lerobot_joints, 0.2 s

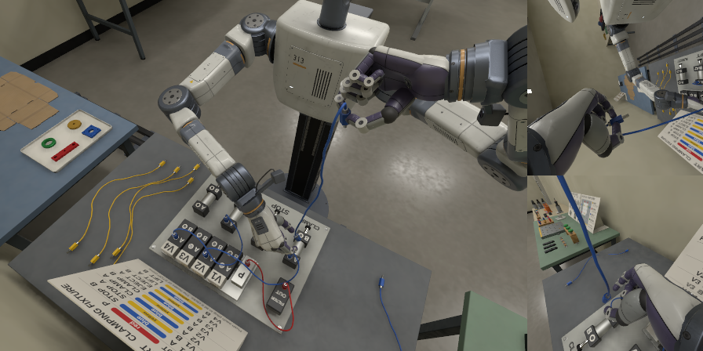R joints 74 15 -80 84 86 -46 41, 530 161 214, -42 48 -77, 80 59 -6, 21, tips 15 22 124, 15 72 125, 7 44 74, -10 40 66, -21 40 59. L joints 103 53 -52 91 135 -81 -91, 488 166 614, 63 -53 -57, 64 76 0, 3, tips 18 -34 106, 18 -57 108, 6 -45 63, -10 -44 55, -22 -42 51. Torso joints 764. Base. Camera 814 210 897, -51 -26 -82, -50 87 3
{"right_j1.pos": 73.8, "right_j2.pos": 14.6, "right_j3.pos": -80.2, "right_j4.pos": 83.5, "right_j5.pos": 86.1, "right_j6.pos": -45.6, "right_j7.pos": 40.7, "right_grip.pos": 21, "right_thumb_x.pos": 14.9, "right_thumb_y.pos": 22.3, "right_thumb_z.pos": 124.5, "right_index_x.pos": 15.2, "right_index_y.pos": 71.8, "right_index_z.pos": 125.2, "right_middle_x.pos": 6.7, "right_middle_y.pos": 43.9, "right_middle_z.pos": 74.2, "right_ring_x.pos": -9.6, "right_ring_y.pos": 40.4, "right_ring_z.pos": 66.1, "right_little_x.pos": -20.9, "right_little_y.pos": 39.5, "right_little_z.pos": 59.4, "left_j1.pos": 103.4, "left_j2.pos": 52.6, "left_j3.pos": -52.4, "left_j4.pos": 91.0, "left_j5.pos": 134.7, "left_j6.pos": -81.2, "left_j7.pos": -90.8, "left_grip.pos": 3, "left_thumb_x.pos": 17.9, "left_thumb_y.pos": -33.6, "left_thumb_z.pos": 106.4, "left_index_x.pos": 18.5, "left_index_y.pos": -57.3, "left_index_z.pos": 107.6, "left_middle_x.pos": 6.4, "left_middle_y.pos": -45.2, "left_middle_z.pos": 62.6, "left_ring_x.pos": -10.4, "left_ring_y.pos": -43.6, "left_ring_z.pos": 55.4, "left_little_x.pos": -22.1, "left_little_y.pos": -42.1, "left_little_z.pos": 50.7, "t1.pos": 764.3, "forward.pos": 0.0, "left.pos": 0.0, "turn_left.pos": 0.0}

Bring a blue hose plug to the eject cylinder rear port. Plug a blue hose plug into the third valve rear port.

{"right_j1.pos": 74.3, "right_j2.pos": 13.9, "right_j3.pos": -80.3, "right_j4.pos": 83.5, "right_j5.pos": 85.5, "right_j6.pos": -45.9, "right_j7.pos": 41.5, "right_grip.pos": 21, "right_thumb_x.pos": 14.9, "right_thumb_y.pos": 21.8, "right_thumb_z.pos": 124.4, "right_index_x.pos": 15.1, "right_index_y.pos": 71.5, "right_index_z.pos": 125.2, "right_middle_x.pos": 6.6, "right_middle_y.pos": 43.4, "right_middle_z.pos": 73.5, "right_ring_x.pos": -9.6, "right_ring_y.pos": 40.4, "right_ring_z.pos": 66.3, "right_little_x.pos": -21.5, "right_little_y.pos": 39.6, "right_little_z.pos": 58.9, "left_j1.pos": 103.5, "left_j2.pos": 52.5, "left_j3.pos": -52.4, "left_j4.pos": 90.9, "left_j5.pos": 134.7, "left_j6.pos": -81.2, "left_j7.pos": -90.8, "left_grip.pos": 0, "left_thumb_x.pos": 18.0, "left_thumb_y.pos": -42.8, "left_thumb_z.pos": 102.1, "left_index_x.pos": 21.5, "left_index_y.pos": -45.5, "left_index_z.pos": 99.7, "left_middle_x.pos": 6.4, "left_middle_y.pos": -45.2, "left_middle_z.pos": 62.1, "left_ring_x.pos": -10.5, "left_ring_y.pos": -43.7, "left_ring_z.pos": 55.1, "left_little_x.pos": -22.1, "left_little_y.pos": -42.0, "left_little_z.pos": 51.2, "t1.pos": 764.3, "forward.pos": 0.0, "left.pos": 0.1, "turn_left.pos": 0.0}
